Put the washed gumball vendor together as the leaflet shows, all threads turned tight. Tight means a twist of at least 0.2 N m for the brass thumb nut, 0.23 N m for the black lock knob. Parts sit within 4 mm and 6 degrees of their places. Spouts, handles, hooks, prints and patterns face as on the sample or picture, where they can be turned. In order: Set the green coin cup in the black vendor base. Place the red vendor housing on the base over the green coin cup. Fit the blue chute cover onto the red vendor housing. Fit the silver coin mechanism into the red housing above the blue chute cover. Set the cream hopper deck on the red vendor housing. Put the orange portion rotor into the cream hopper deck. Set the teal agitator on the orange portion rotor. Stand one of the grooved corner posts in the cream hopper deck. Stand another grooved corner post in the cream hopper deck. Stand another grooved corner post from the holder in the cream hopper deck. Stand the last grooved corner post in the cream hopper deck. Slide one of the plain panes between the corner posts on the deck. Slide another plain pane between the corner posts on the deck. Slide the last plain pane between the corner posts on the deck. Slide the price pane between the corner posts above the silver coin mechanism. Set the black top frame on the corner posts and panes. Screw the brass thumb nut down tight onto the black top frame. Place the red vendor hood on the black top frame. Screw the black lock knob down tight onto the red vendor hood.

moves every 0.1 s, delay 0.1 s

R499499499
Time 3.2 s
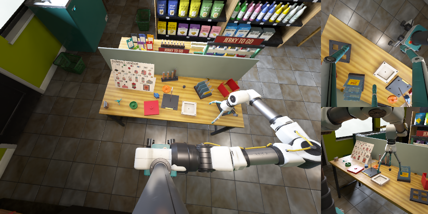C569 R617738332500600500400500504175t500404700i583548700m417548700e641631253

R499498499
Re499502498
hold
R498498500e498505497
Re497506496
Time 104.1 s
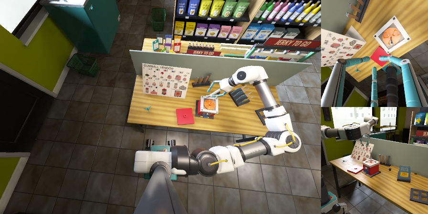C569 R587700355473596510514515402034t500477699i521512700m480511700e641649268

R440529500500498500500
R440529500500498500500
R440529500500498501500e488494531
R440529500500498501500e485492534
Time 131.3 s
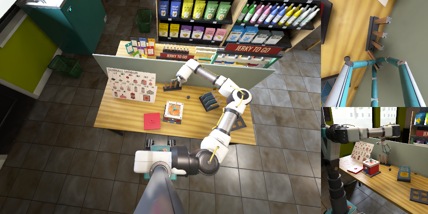C569 R548735407510592538523460589008t500497698i513506699m487507699e607651322

R499498499
hold
hold
R498494492499507503500
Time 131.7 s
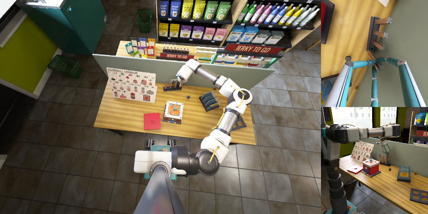C569 R548735406510592538523461589008t500497698i513506699m487507699e607651321

R498490484497516507500
R498485475495527511500t500505498i484495494
R498482468493535513500
R498480465492539513500
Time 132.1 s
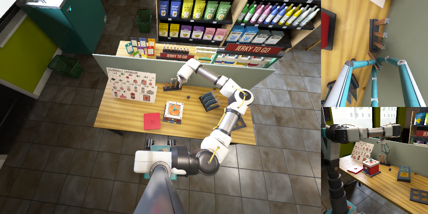C569 R548733402509593535536464586008t500497698i513506699m487507699e608651320

R498479464492541513500e510494492
R497479463492542511500
R498479463491542510500
R497478464490542508500
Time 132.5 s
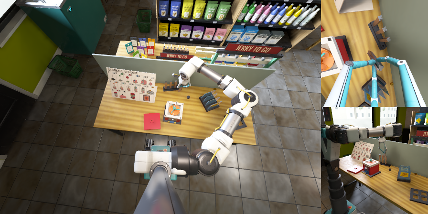C569 R547725387507598520581483556008t500497698i512506699m487507699e611647317

R497479464490543507500
R497480463490543505500
R498480463490543504500
R498480464490543502500e507495493
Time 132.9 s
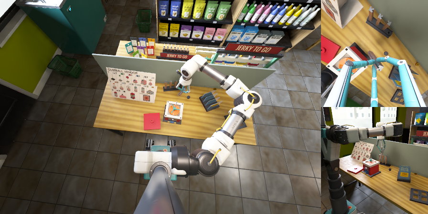C569 R546718373504600506600495508008t500497698i512506699m487507699e613646315

R497481464490543500500
R497482464489543499500
R497484463489543497500i484495494
R498484463488543496500m516495495e507494494
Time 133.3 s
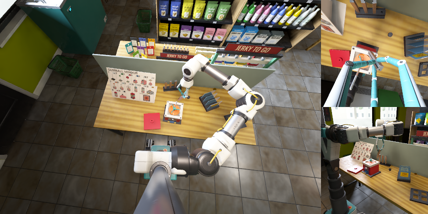C569 R545713362502600493592496462008t500497698i512506699m487507699e615645314

R497485464488543494500t500504498
R497490464488542493500
R497497464488542491500m516495494
R498506463488541490500t500504499
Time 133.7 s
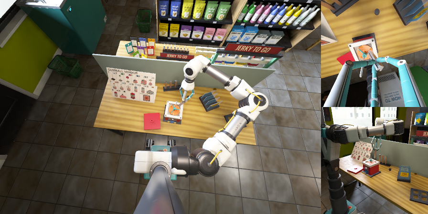C569 R544707348499598479560483422008t500497698i512506699m487507699e617643312

R498513464487540489500
R498517467488536489500
R498519473490530490500
R498518481493521492500e505505495
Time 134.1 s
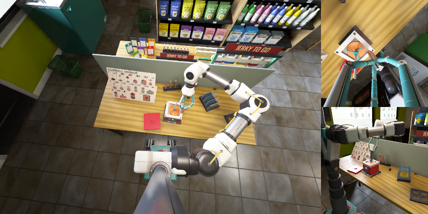C569 R543710333496593464506464407008t500497698i512506699m487507699e620645309

R498514488496512495500e503503497
R498508494498506497500
R498505497
hold
